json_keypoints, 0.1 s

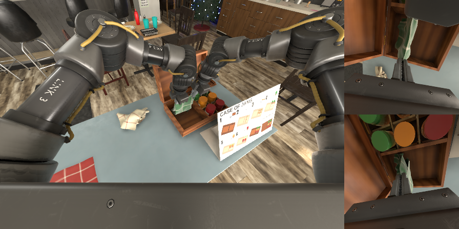R 617 -124 173, 14 21 -97, -85 -47 -23, 3. L 563 -27 173, 24 6 -97, -85 -46 -24, 3. Base. Head 0 54. Camera 123 -1 661, 58 0 -81, 0 -100 0
{"right": {"points": [599.7, -149.6, 288.8, 626.8, -118.9, 175.5, 607.1, -129.8, 170.2]}, "left": {"points": [533.6, -34.0, 288.8, 552.7, -32.2, 169.8, 572.6, -21.4, 175.4]}, "base": [0.0, 0.0, 0.000], "head": [0.002, 0.951]}

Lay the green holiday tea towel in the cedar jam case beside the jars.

{"right": {"points": [584.2, -157.7, 276.2, 607.9, -128.6, 161.7, 590.8, -138.1, 157.5]}, "left": {"points": [518.1, -42.0, 276.2, 536.5, -40.5, 157.3, 553.6, -31.2, 161.7]}, "head": [0.004, 0.953]}
